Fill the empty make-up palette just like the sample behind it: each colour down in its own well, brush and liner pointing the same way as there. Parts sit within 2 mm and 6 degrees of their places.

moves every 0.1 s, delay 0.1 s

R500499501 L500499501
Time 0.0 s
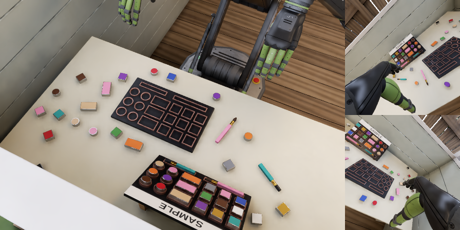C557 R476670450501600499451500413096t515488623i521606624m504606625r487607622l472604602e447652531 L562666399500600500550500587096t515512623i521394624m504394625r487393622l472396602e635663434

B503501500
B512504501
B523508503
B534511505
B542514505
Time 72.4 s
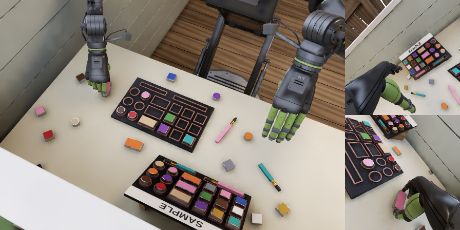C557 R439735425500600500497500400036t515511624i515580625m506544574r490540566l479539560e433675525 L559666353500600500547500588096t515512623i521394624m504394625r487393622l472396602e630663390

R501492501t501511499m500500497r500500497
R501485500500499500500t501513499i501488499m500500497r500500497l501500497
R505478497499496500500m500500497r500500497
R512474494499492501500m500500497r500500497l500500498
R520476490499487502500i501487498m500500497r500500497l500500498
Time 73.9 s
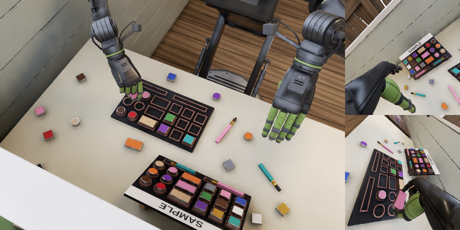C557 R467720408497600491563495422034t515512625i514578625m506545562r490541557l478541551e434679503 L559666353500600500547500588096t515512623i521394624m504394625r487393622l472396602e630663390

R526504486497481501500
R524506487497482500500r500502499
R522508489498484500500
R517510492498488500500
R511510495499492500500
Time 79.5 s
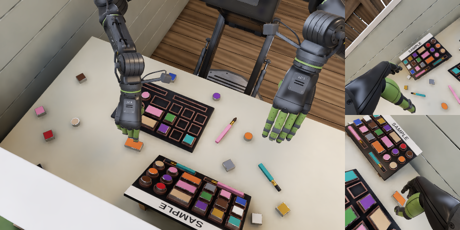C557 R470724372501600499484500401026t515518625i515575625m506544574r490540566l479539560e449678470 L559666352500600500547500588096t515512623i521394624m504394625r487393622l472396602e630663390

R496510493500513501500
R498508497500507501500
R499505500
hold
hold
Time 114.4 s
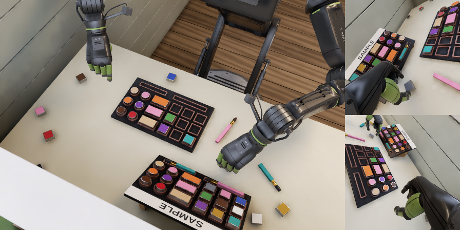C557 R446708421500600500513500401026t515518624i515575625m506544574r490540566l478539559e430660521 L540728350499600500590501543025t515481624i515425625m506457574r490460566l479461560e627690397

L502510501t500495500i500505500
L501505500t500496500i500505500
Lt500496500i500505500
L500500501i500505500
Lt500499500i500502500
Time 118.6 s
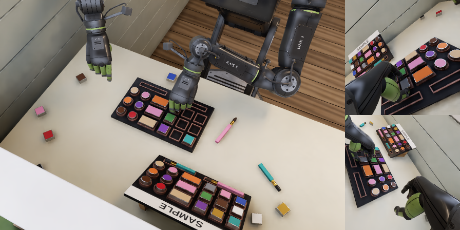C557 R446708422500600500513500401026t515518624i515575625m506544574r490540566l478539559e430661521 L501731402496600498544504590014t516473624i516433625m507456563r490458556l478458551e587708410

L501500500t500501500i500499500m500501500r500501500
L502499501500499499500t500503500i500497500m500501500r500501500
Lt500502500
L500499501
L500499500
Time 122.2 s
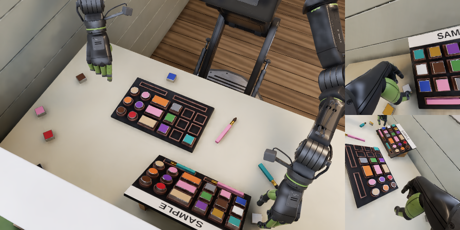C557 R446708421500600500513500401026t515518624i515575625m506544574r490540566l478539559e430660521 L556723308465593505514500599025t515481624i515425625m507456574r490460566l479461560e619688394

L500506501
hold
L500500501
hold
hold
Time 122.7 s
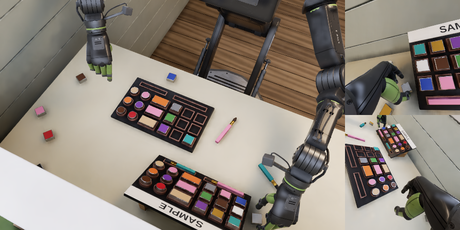C557 R446708421500600500513500401026t515518624i515575625m506544574r490540566l478539559e430660521 L556727308465594504514501599025t515481624i515425625m507456574r490460566l479461560e618689395

L501507502500499500500
L501515503t499495500i500505500
L501515503500499500500
L500509501t500495500i500505500
L500505501t500496500i500505500
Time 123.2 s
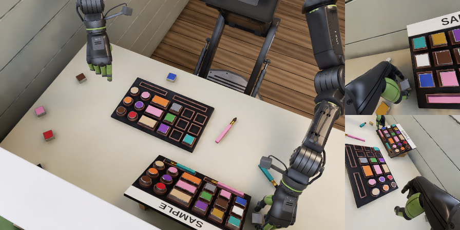C557 R446708421500600500513500401026t515518624i515575625m506544574r490540566l478539559e430660521 L557733308465594504512501599019t515477624i515429625m507456574r490460566l479461560e618691396

Lt500496500i500505500
Lt500496500i500505500
L501499501t500499499i500503499
Lt501494498i501507498m500500499r500500499l500500499
L501498501t501490497i502511497m500500497r500500497l501500497
L500492501t501488497
L500484501t501489498m500500497r500500497
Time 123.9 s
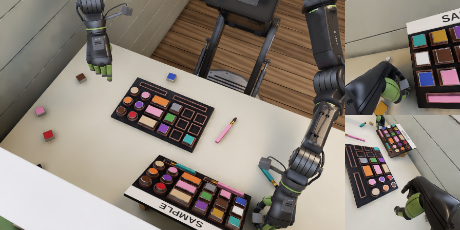C557 R446708421500600500513500401026t515518624i515575625m506544574r490540566l478539559e430660521 L557734308465594504512500599014t515474624i515433625m507456573r490460565l479461559e617692396

L500475502m500500497r500500497l501500498
L498469505i501511497m500500497l500500498
L494463513499502501500m500500497r500500497l500500498e511490497
L490459521499503502500m500500497r500500497l500500498
L485462529499504502500
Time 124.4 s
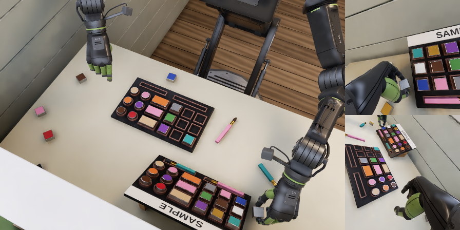C557 R446708421500600500513500401026t515518624i515575625m506544574r490540566l478539559e430660521 L555721311464593503513501599014t515474624i515434625m507456568r491460561l479461555e621688395

L481467535499505502500m500500497r500499497l500499498
L478474539499506502500
L477480541499506503500
L476486543499506503500m500499498r499499499l500499498
L476490544499507503500
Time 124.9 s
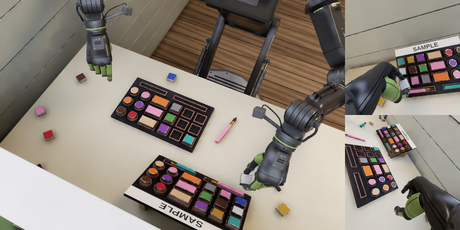C557 R446708421500600500513500401026t515518624i515575625m506544574r490540566l478539559e430660521 L545705329461592504522505597014t515474624i515434625m507456564r491459557l479460552e626688396

L475494545499507503500
L475498545499507503500r500498499
L475503545499507504500e498510505
L475507544499506504500
L476510543499506503500
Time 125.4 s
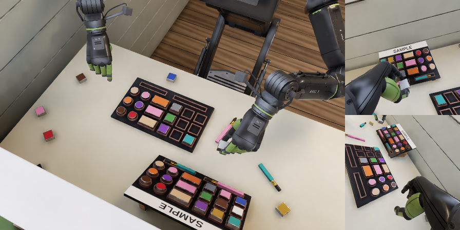C557 R446708421500600500513500401026t515518624i515575625m506544574r490540566l478539559e430660521 L531703353457590506533509594014t515474624i515434625m507455562r490457556l478459551e627693399

L476515542499506503500
L478521539499506503500
L480526536499506503500
L485531529499504503500
L489532520500503502500
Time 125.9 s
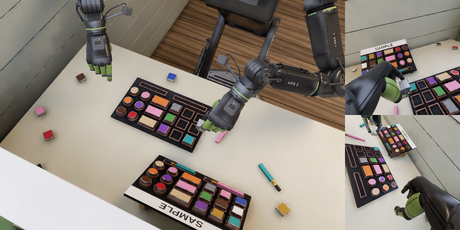C557 R446708421500600500513500401026t515518624i515575625m506544574r490540566l478539559e430660521 L519712375452587509542513590014t515474624i515434625m507455562r490457556l478459551e623703404

L494527511
L498520506
L501512502
L501506501
hold
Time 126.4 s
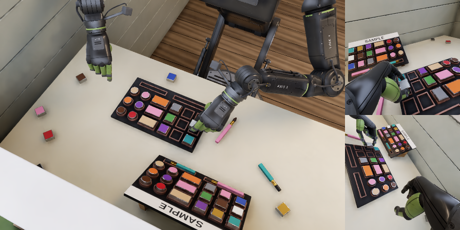C557 R446708421500600500513500401026t515518624i515575625m506544574r490540566l478539559e430660521 L515725381451587511544514589014t515474624i515434625m507455562r490457556l478459551e623710410

hold
hold
L502503500499500500500
L502507500
L502509500
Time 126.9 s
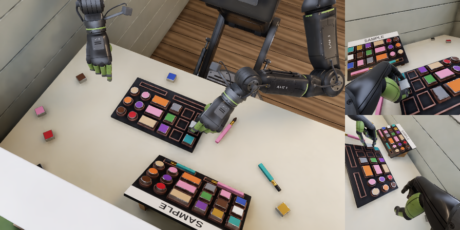C557 R446708421500600500513500401026t515518624i515575625m506544574r490540566l478539559e430660521 L515727381451587510544515588014t515474624i515434625m507455562r490457556l478459551e623710411

L502507500
L504504501
L505501502500500499500
L504500501501500495500e498493493
L501501500503500490500
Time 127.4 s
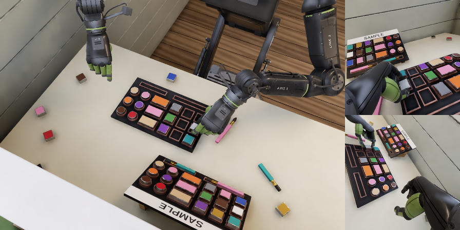C557 R446708422500600500513500401026t515518624i515575625m506544574r490540566l478539559e430660521 L517730382453587510545514588014t515474624i515434625m507455562r490457556l478459551e625711412

L499501499503500486500
L498501500503500485500t499492498i501508498
L499500500501500490500t500497499i501503499
Lt500501500i500499500
Lt501503500i500497500
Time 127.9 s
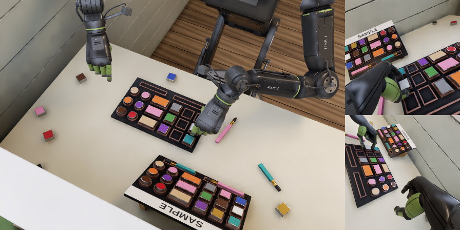C557 R446709421500600500513500401026t515518624i515575625m506544574r490540566l478539559e430660521 L516731381471595513546501589015t516474624i515433625m507455562r490457556l478459551e616707406

L501499501500500500500t500503500
Lt500502500
hold
hold
L501498500t500502500
L501497499
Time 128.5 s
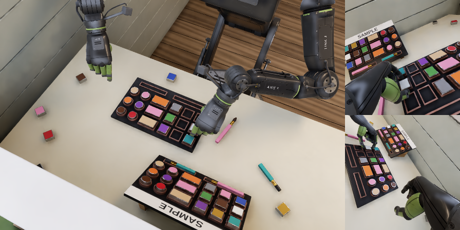C557 R446708421500600500513500401026t515518624i515575625m506544574r490540566l478539559e430660521 L516731381472595513546501589018t516476624i515430625m507455562r490457556l478459551e616707406

L501495499
L501492500m500501504r500501502l500501502
L501487501i500499500m500501506r500500504l500501503
L502484500t499504500i500495500r500501504l501502506
L506480495500501499500m499500506r500502506
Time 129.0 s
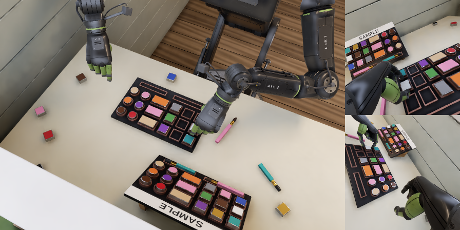C557 R446708421500600500513500401026t515518624i515575625m506544574r490540566l478539559e430660521 L516728381471595513546501589019t516477624i515430625m507456566r490457558l478460552e615706405

L512478488499503498500m499500506r500502505l500500503
L522479478499505498500r500500503l500500503
L530482469498507497500r500500502l500500502
L534486465498508496500m500500501r500500502
L535489464497508496500l500500501
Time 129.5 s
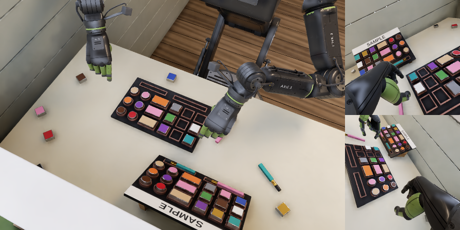C557 R446708421500600500513500401026t515518624i515575625m506544574r490540566l478539559e430660521 L524718372476596513552501585026t515481624i515425625m506456573r490459564l479461558e620699401

L535492464497508496500r500501501
L535495464497508496500
L535496464497508496500
L535498464497508496500
L535499464496508496500
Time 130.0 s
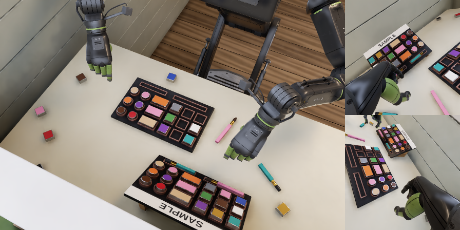C557 R446708421500600500513500401026t515518624i515575625m506544574r490540566l478539559e430660521 L543715352485598511565501576026t515481624i515425625m506456574r490460566l478461559e631690399

L535501464496508496500
L535503464496508496500
L535505465496508497500
L534507465496508497500
L534510466496508497500
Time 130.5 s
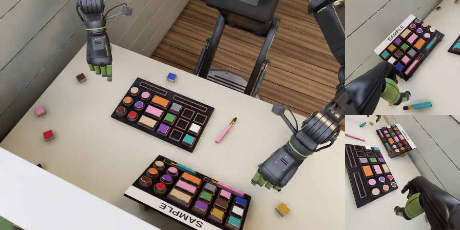C557 R446708421500600500513500401026t515518624i515575625m506544574r490540566l478539559e430660521 L561717331493600506575501566026t515481624i515425625m506456574r490460566l478461559e634685397

L529513470496507497500
L525516475496505497500
L517516484497504498500
L510515491
L505510496
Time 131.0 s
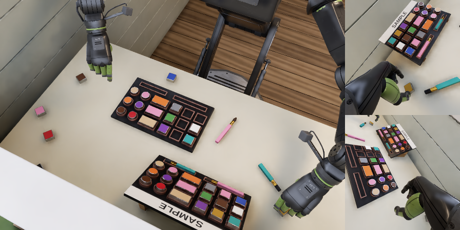C557 R446708421500600500513500401026t515518624i515575625m506544574r490540566l478539559e430659521 L576725316498600501582501557026t515481624i515425625m506456574r490460566l478461559e629683395

L501505500
L500501501
hold
hold
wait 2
L499506501
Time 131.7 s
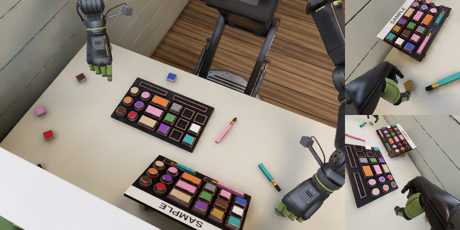C557 R446708421500600500513500401026t515518624i515575625m506544574r490540566l478539559e430659521 L577728315499600500583501556026t515481624i515425625m506456574r490460566l478461559e628684395

L499514502499501500500t500496500i500504500
L500514502
L501509501t500496500i500504500
L500504501t500497500i500504500
L500502501t500497500i500504500
